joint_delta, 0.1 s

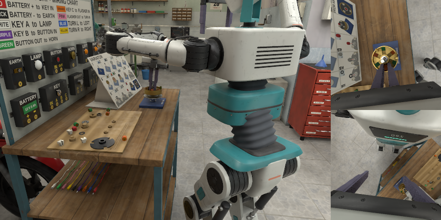R joints 150 15 -100 88 -33 99 -107, 305 -21 1222, 0 0 -100, 0 100 0, 128. L joints 96 44 -94 102 86 -86 26, 505 210 925, 16 3 -99, -52 -85 -11, 13. Torso joints 333. Base. Camera -633 664 1264, 85 -40 -36, -42 -91 1

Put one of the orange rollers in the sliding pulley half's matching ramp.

L500500500500500500500510 B500500500
